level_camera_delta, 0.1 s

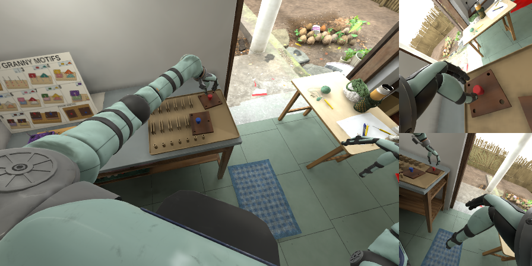R 448 442 175, -43 90 0, 0 0 100, 81, tips 13 -10 103, 18 89 104, 3 90 105. L 37 543 577, 0 100 0, -79 -1 -61, 34, tips 13 -16 104, 18 -62 106, 4 -62 106. Base. Head 20 54. Camera 617, -3 85 52, 100 3 0

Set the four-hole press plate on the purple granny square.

R500500500t500500500i500500500 L500503500501500500499t500499500
